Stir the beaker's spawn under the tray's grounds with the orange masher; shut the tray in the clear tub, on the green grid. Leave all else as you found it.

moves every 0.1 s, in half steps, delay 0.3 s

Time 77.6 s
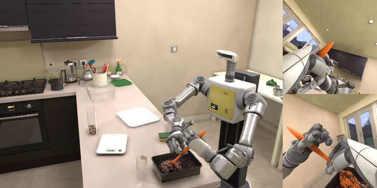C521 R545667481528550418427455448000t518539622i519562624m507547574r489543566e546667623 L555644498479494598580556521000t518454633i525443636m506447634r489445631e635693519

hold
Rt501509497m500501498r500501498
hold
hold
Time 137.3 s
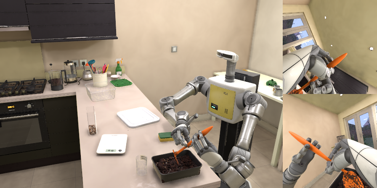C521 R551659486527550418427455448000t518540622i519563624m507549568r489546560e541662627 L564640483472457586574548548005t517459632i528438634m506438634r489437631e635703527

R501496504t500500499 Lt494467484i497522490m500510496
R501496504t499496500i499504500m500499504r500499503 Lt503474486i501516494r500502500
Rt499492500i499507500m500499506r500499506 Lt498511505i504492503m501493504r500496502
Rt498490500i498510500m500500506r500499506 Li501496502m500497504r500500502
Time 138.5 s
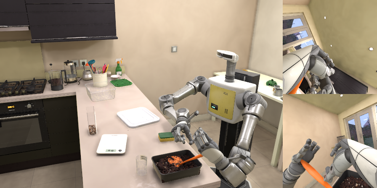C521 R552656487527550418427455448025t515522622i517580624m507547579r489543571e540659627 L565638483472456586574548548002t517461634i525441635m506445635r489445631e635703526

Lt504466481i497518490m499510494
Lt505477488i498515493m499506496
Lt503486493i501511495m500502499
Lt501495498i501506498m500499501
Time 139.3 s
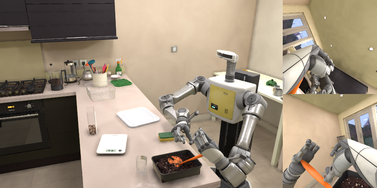C521 R552656487527550418427455448026t515521622i517580623m507547580r489543571e540659627 L565638483472456586574548548000t518452632i524443635m506449633r489445631e635703526

Lt501496498i499504498m500500499
Lt504480492i497512494m500506497
Lt507468483i496519490m499510495
Lt505474487i497515493m499508496
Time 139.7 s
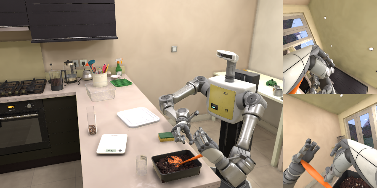C521 R552656487527550418427455448026t515521622i517580623m507547580r489543571e540659627 L565638483472456586574548548000t517457632i525441636m506446635r489445631e635703526

Lt503485492i498512495m500504498
Lt501495497i499508497m501498501
Lt499504500i500503499m501495502
Lt498509502i501500500m501494503
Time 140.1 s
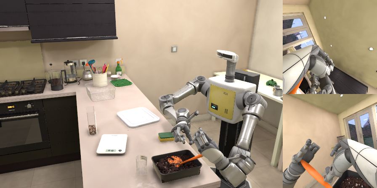C521 R552656487527550418427455448026t515521622i517580623m507547580r489543571e540659627 L565638483472456586574548548000t519449630i524442635m505453632r489445631e635703526

hold
hold
hold
Li499501500
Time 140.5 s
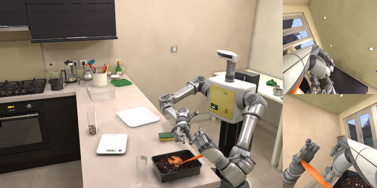C521 R552656487527550418427455448026t515521622i517580624m507547580r489543571e540659627 L565638483472456586574548548000t519452630i526442635m506451632r489445631e635703526

Lt502489496i498508497m500503498
Lt505473488i496516493m499508496
Lt507467482i496519490m499510494
Lt505476488i497515493m499507496
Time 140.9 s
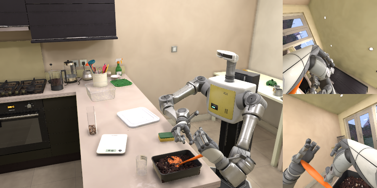C521 R552656487527550418427455448026t515521622i517580624m507547580r489543571e540659627 L565638483472456586574548548000t517458632i526442635m507447635r489445631e635703526

Lt503487493i498512495m500502499
Lt501496497i498507497m500499500
Lt499505501i497501500m500497502
Lt498510503i500498501m500495503
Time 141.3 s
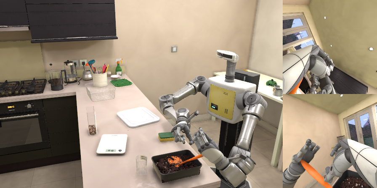C521 R552656487527550418427455448026t515521622i517580623m507547580r489543571e540659627 L565638483472456586574548548000t519449629i526443635m506451632r489445631e635703526

hold
Lt499507502
Lt501497498i499504498m500501499
Lt504479491i497513494m500506496
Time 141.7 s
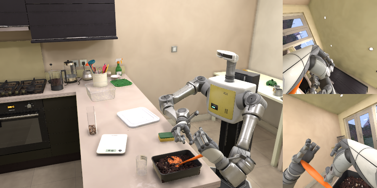C521 R552656487527550418427455448026t515521622i517580624m507547580r489543571e540659627 L565638483472456586574548548000t518452630i526442636m506450633r489445631e635703526

Lt507467483i495520490m499510494
Lt506473486i496516492
Lt503484492i497512495m500504499
Lt501494496i498509496m501497502
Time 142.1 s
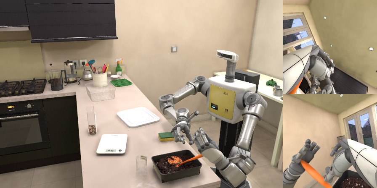C521 R552656487527550418427455448026t515521622i517580624m507547580r489543571e540659627 L565638483472456586574548548000t518454630i525445634m506448634r489445631e635703526

Lt500502500i500504499m501494503
Lt498511503i499499501m501493504
Lt498510503i500498501
hold
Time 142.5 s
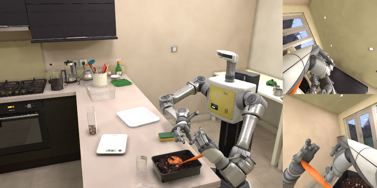C521 R552656487527550418427455448026t515521622i517580624m507547580r489543571e540659627 L565638483472456586574548548000t519448628i526442635m505454631r489445631e635703526

Li500501500
Lt502489496i498508497m500503498
Lt505473488i496517492m500507495
Lt507467482i496520489m499510494
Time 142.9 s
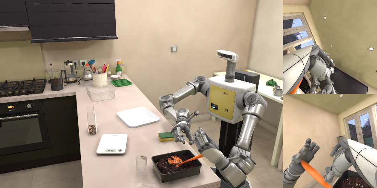C521 R552656487527550418427455448026t515521622i517580624m507547580r489543571e540659627 L565638483472456586574548548000t517458631i526441636m506447635r489445631e635703526

Lt505477488i497514493m499507496
Lt502488494i498511495m500502499
Lt500498498i499507497m501496502
Lt499507502i497501500m501494503
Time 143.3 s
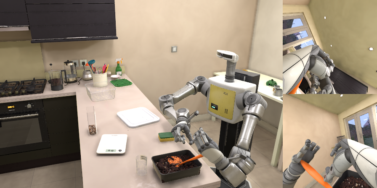C521 R552656487527550418427455448026t515521622i517580623m507547580r489543571e540659627 L565638483472456586574548548000t519449629i525443635m506451632r489445631e635703526

Lt498512503i499498501m501493503
Lm501494503
hold
Li500501500
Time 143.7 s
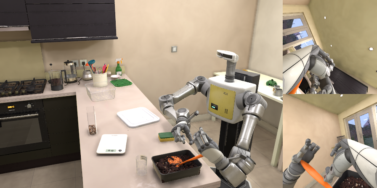C521 R552656487527550418427455448026t515521622i517580624m507547580r489543571e540659627 L565637483472456586574548548000t519449628i526442635m506453631r489445631e635703526

Lt502488497i498508497m499503499
Lt505473488i496517492m499507496
Lt507467483i496520490m499510495
Lt505477488i497514492m500507496
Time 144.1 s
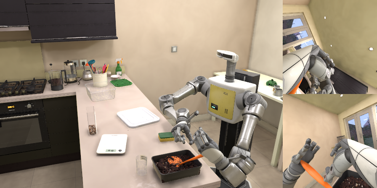C521 R552656487527550418427455448026t515521622i517580624m507547580r489543571e540659627 L565638483472456586574548548000t517459631i526441636m507447634r489445631e635703526

Lt502488494i498511495m500502499
Lt501497498i499507497m500497501
Lt499506502i497500501m500495503
Lt498512503i499498501m500494503
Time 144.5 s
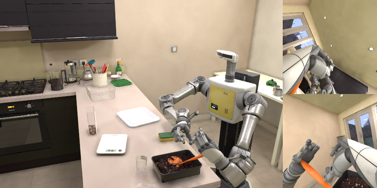C521 R552656487527550418427455448026t515521622i517580623m507547580r489543571e540659627 L565638483472456586574548548000t519448628i525443635m506453631r489445631e635703526

Li499499501
hold
Lt500497500i499503499m500501500
Lt504480493i497512494m500506497
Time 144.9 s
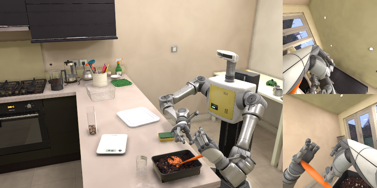C521 R552656487527550418427455448026t515521622i517580624m507547580r489543571e540659627 L565638483472456586574548548000t519452629i526442636m506450633r489445631e635703526

Lt507467484i496519490m500510495
hold
Lt504482491i500514494m499504498
Lt502491495i504510496m498501499
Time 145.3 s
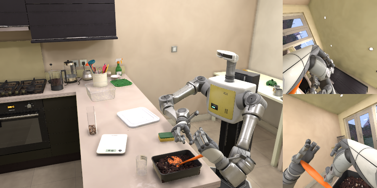C521 R552656487527550418427455448026t515521622i517580624m507547580r489543571e540659627 L565638483472456586574548548000t518454630i525445635m506448634r489445631e635703526

Lt500499499i503505499m499499500
Lt498508502i499499501m500497502
Lt498509502i500498501m501496502
hold
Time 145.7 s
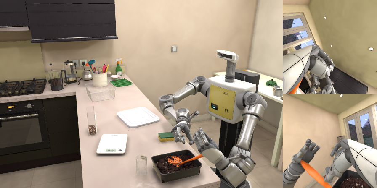C521 R552656487527550418427455448026t515521622i517580624m507547580r489543571e540659627 L565638483472456586574548548000t519450629i526443635m506450633r489445631e635703526

Lt500501500i500501499m500500499
Lt503483494i497511495m500505497
Lt506469485i495519491m499509495
Lt506470484i496517491m499509495
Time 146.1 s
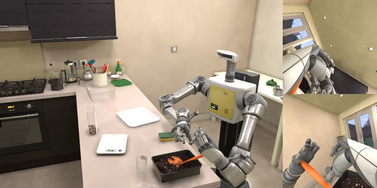C521 R552656487527550418427455448026t515521622i517580624m507547580r489543571e540659627 L565638483472456586574548548000t517458631i526441636m506447635r489445631e635703526

Lt504482491i496512494m500505497
Lt501495497i495506497m501498501
Lt499503501i497504499m501494504
Lt498511503i498499501m501493504
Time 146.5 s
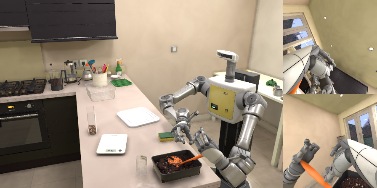C521 R552656487527550418427455448026t515521622i517580624m507547580r489543571e540659627 L565638483472456586574548548000t520446627i529445634m505454630r489445631e635703526

Lt498512504i499498502m501494504
Lt498511503i499499501
hold
Lt500501500i499503499m500499500
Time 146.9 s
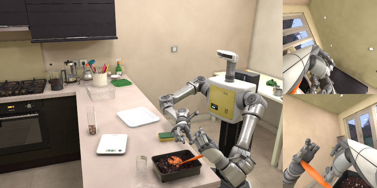C521 R552656487527550418427455448026t515521622i517580624m507547580r489543571e540659627 L565638483472456586574548548000t519449628i527442636m506452632r489445631e635703526

Lt504482493i497512494m499504497
Lt507468485i496519490m499509495
Lt506470485i496517491m499509495
Lt504482490i500515493m500505497
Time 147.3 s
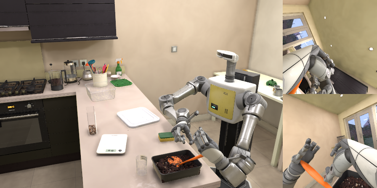C521 R552656487527550418427455448026t515521622i517580624m507547580r489543571e540659627 L565638483472456586574548548000t517459631i526442636m507447635r489445631e635703526

Lt502491495i504511496m501500500
Lt500501499i500506498m501495502
Lt498509502i499500500m501494503
Lt498510503i500499501m500494503
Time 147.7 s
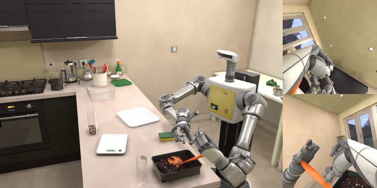C521 R552656487527550418427455448026t515521622i517580623m507547580r489543571e540659627 L565638483472456586574548548000t519448628i524442635m505454631r489445631e635703526

Lt498509503
hold
Lt500501500i499503499m500499501
Lt504482493i498512495m500505498
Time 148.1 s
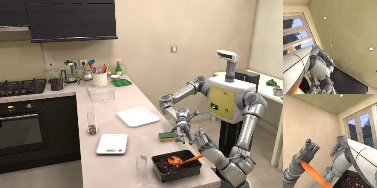C521 R552656487527550418427455448026t515521622i517580624m507547580r489543571e540659627 L565638483472456586574548548000t518453629i525442636m506451632r489445631e635703526

Lt507468485i496519490m500509495
Lt506470485i496517491m499509495
Lt504482490i498513493m499505497
Lt502492495i500510496m500501499
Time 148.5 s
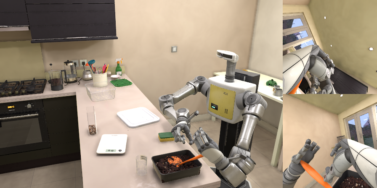C521 R552656487527550418427455448026t515521622i517580624m507547580r489543571e540659627 L565638483472456586574548548000t518455630i525445635m506448634r489445631e635703526

Lt500501499i499505498m501496502
Lt498509503i498499501m501494504
Lt498511503i499498501m501494503
Li500499501
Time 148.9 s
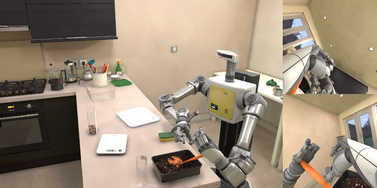C521 R552656487527550418427455448026t515521622i517580624m507547580r489543571e540659627 L565638483472456586574548548000t519448628i527443635m506453631r489445631e635703526

hold
Rt500501501i500498500 Lt501495499i499506498m500501500
R501502504505500497500i500499500 Lt504478491i497515493m499506497
R501510506511500495500t500505500i500494499m500500499r500500499 Lt507466482i495521488m499510494
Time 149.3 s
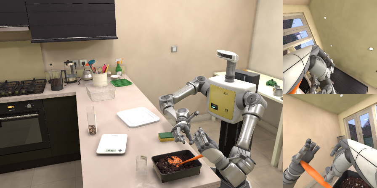C521 R552656487527550418427455448026t515521622i517580623m507547580r489543571e540659627 L565638483472456586574548548000t518457630i525441636m507448634r489445631e635703526

R503520505520498491500t500502500i500498500m499500500r499500500 Lt506473486i496515491m499508495
R504528507530498487500t500505499i500496499m500500499r500500499 Lt503484492i497511495m499504498
R504532507535498483500t500499500i500501501m500500501r500500501 Lt501493496i498507497m498501499
R504536507539498483500t500499500 Lt500502500i499503499m500498501
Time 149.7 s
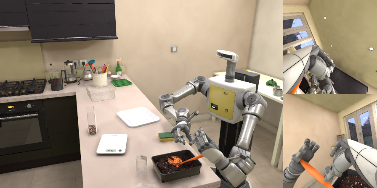C521 R552657487528552420426458447023t515523622i517578623m507547580r489543571e540657627 L565638483472456586574548548000t519451628i526445634m507450633r489445631e635703526

R502536508539498483500e518406481 Lt498510503i499498501m500496502
R504534507535498483500i500501500 Lt498510503
R502524508528498489500
R504516507519500493500 Lt501497499i499504499m500501500
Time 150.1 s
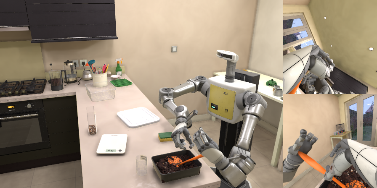C521 R553665488536565433424479438021t515525622i517576624m507547580r489543572e539643626 L565637483472456586574548548000t519450628i526443635m506450633r489445631e635703526

R501506506510500498500 Lt504479492i498513495m500506497
R501500504504500499500 Lt507466484i496520490m500510495
R501498504 Lt506473486i496516491m500508495
Lt503484492i497512494m499504498
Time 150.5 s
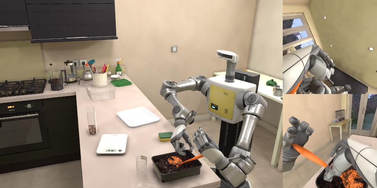C521 R553671489544573447424499435021t515524622i517577624m507547581r489543572e543631623 L565638483472456586574548548000t517458631i525442636m506447634r489445631e635703526

Lt502493496i499508497m498501499
Lt500501499i499503499m499499500
Lt498510502i500499501m500496502
R501500504 Lt498510503i500498501
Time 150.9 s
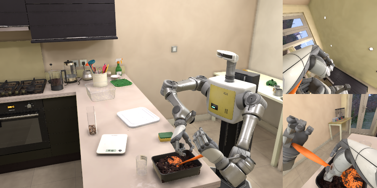C521 R554671489544574449424500435021t515524622i517577624m507547581r489543572e544630622 L565638483472456586574548548000t519449629i526443635m507450633r489445631e635703526

hold
Lt501496500i499504499m500501500
Lt504478492i497513494m500506497
R503498503 Lt507466483i496520489m499510494
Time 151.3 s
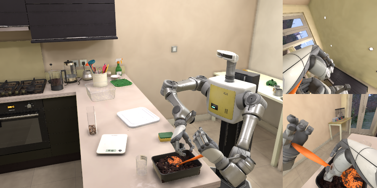C521 R554672489544574449424500435021t515524622i517577624m507547581r489543572e544630622 L565637483472456586574548548000t518456630i526442636m506447634r489445631e635703526

Lt506473486i496516491m499508495
Lt503485492i499513494m500503498
Lt501496497i498509497m501497502
R502500501 Lt499506501i495501500m501494503
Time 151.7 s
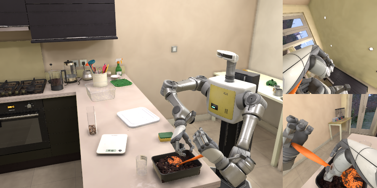C521 R554672489544574449424500435021t515524622i517577624m507547581r489543572e544630622 L565638483472456586574548548000t519450629i524443635m505450633r489445631e635703526

R506506499 Lt497513504i498498502m501493504
R511514493 Li500499501
R514518490
R516520488498502500500 Li500501499
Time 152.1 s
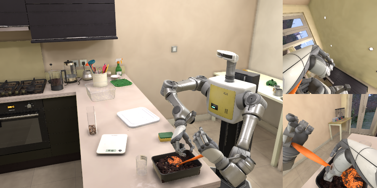C521 R554672489544574449424500435021t515524622i517577624m507547581r489543572e544631622 L565637483472456586574548548000t519448628i526442635m506453632r489445631e635703526

R516520488 Lt502487495i498509496m500504498
R514516490 Lt506472487i496517492m499508495
R507510496 Lt507467482i496519490m499510494
R504504501 Lt505479489i496514493m500506496
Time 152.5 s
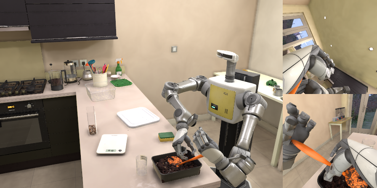C521 R556676487544574448424500435021t515524622i517577624m507547581r489543572e546634619 L565638483472456586574548548000t517458631i526441636m506447635r489445631e635703526

Lt502490495i498511496m500501500
Lt500499498i501508497m500497502
Lt499507501i499502500m500495503
Lt498511503i499498501m501494503
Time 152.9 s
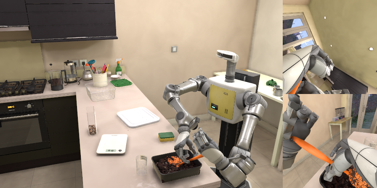C521 R558679485543573448423500436021t515524622i517577624m507547581r489543572e547636617 L565638483472456586574548548000t519448628i524441635m506454631r489445631e635703526

hold
hold
R501496504 Li500501500
R501494506 Lt503487495i498509496m499503498
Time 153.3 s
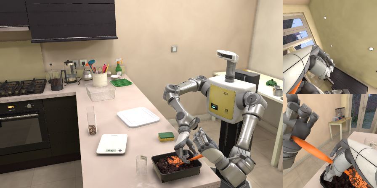C521 R558678485543573448423500436021t515524622i517577624m507547581r489543572e548636617 L565638483472456586574548548000t519453629i526442636m506451633r489445631e635703526

Lt506472488i496518492m499508496
Lt507467482i496519489m499510494
R501498504 Lt505478489i497514493m500506497
Lt502489494i498511495m500501500
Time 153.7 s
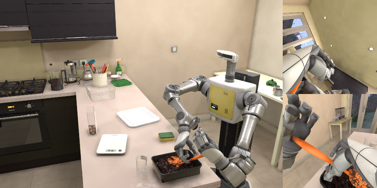C521 R558678485543573448423500436021t515524622i517577624m507547581r489543572e547636618 L565638483472456586574548548000t518456630i525444635m506447634r489445631e635703526

Lt500499499i499507498m501496503
Rt500503500i500496500 Lt499507501i499502500m501494503
Rt501505500i501495500 Lt498511503i500499501m501493503
Rt501505500i501495500
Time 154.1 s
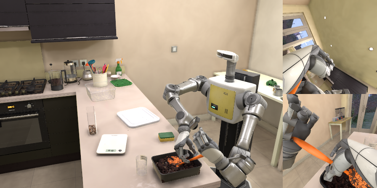C521 R558678485543573448423500436021t515524622i517577624m507547581r489543572e547636618 L565638483472456586574548548000t519448628i526442635m506454631r489445631e635703526

Rt501505500i501495500
Rt501505500i500495500 Li500501500
Rt501505500i500495500 Lt502488496i498508497m499503499
Rt500501500i500499500 Lt506473488i496516492m499508496
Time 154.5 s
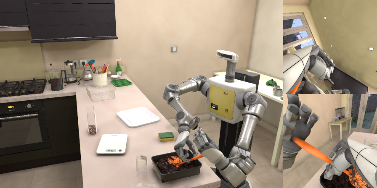C521 R558678485543573448423500436015t516528622i518573624m507547581r489543572e547636618 L565637483472456586574548548000t518456630i526441636m506448634r489445631e635703526

Rt500504499i501495498m500500499r500500498 Lt507466482i496520489m499510494
Rt500504498i501495497m500500497r500500497 Lt505477488i497515492m500506496
Rt501506498i501493497m500500496r500500497 Lt502488494i499512494m500501499
Rt501507498r500500497 Lt497516505i500500502m501491505
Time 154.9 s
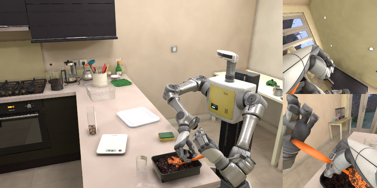C521 R558678485543573448423500436009t517533622i518569624m507547581r489543572e547636618 L565638483472456586574548548000t519452629i525445635m506449634r489445631e635703526

R501498504t501508498i501494498m500500497r500500497 Lt497514505
Rt501509498i501493498m500500497r500500497e507494494 Lt498513504
Rt501509497i501492497m500500497r500501497 Lt499507502i500501500
Rt501510497i501491497m500500497 Lt499504501i500501500
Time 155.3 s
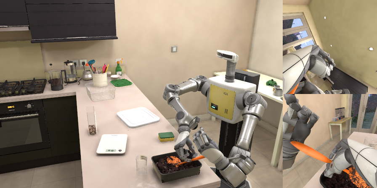C521 R558678485543573448423500436007t517533622i519566623m507547577r489543568e547636618 L565638483472456586574548548000t519449628i528443636m506452631r489445631e635703526

Rt501511496i502490496m500500497r500501498
Rt501512496i502489495m500500497r500501498 Lt499504500i499502499
Rt501513496i502488495m500501497r500501498 Lt502491497i498507497m500503499
Rt501513496r500501498 Lt505475490i497514493m500508496
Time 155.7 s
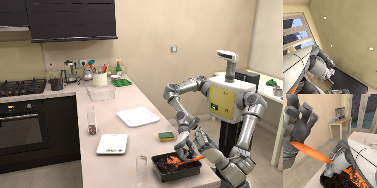C521 R558678485543573448423500436006t517534622i519566623m507547573r489544564e548635618 L565638483472456586574548548002t517462633i526443637m506445635r489445631e635703526

Rt501513496m500501498r500501498 Lt507464482i496517490m499511494
Rt501513495 Lt506472487i496512493m499507496
Rt501513495 Lt504483492i496508495m500502498
Rt501513495 Lt501493497i498506497m501499501
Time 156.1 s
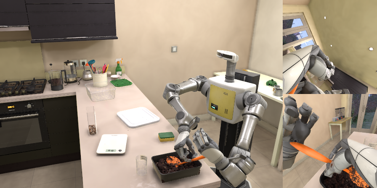C521 R558678485543573448423500436007t517534622i519566624m507548569r489546562e548635618 L565637483472456586574548548000t517459632i525451634m506449634r489445631e635703526

Rt501513495 Lt500502500i500502499m501497502
Rt501513495 Lt498509502i500499501m500496502
Rt501507498i501493497 Li500499501
Rt500501500i500499500
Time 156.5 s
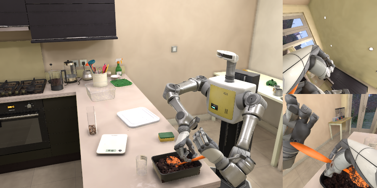C521 R558678485543573448423500436007t517534622i519566624m507548568r489546561e548635618 L565638483472456586574548548000t518454630i525447635m506451632r489445631e635703526

Rt500499500i500501500 Lt502490497i498507497m500503499
Lt505473489i496516492m500507496
Rt500499500i500501500 Lt507466483i495519489m499510495
Rt500499500i500502500 Lt505477488i496514492m499506496
